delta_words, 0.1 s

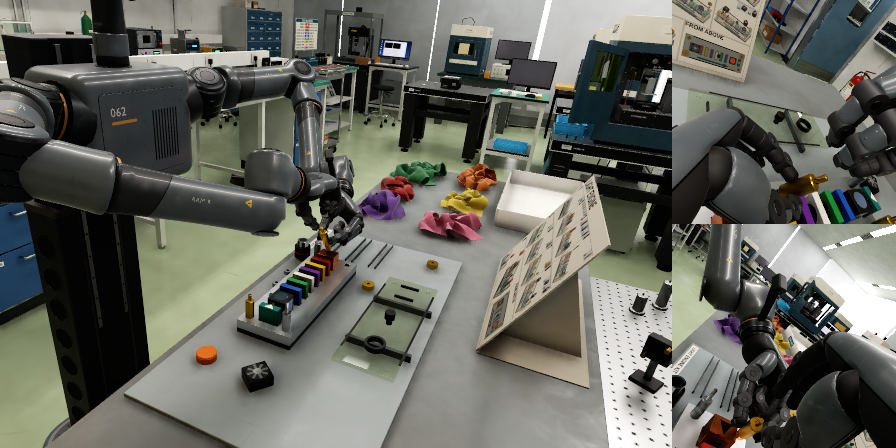R -4 364 862, 25 91 34, 51 -42 75, 26, tips 17 25 124, 25 68 124, 6 68 124, -13 40 67. L 16 426 893, -53 42 -74, -85 -18 50, 3, tips 17 -32 123, 25 -59 124, 6 -45 63, -14 -42 56. Base. Camera 545, 3 40 92, 100 -7 0

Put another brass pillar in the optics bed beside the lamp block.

R down 8 away 3 tipnear 1 ccw 2 tipright 2 open 1t500500499i500500500m500500500r500500500 L right 0 close 3t501495499i499506498m500500500r500501500 B500500500
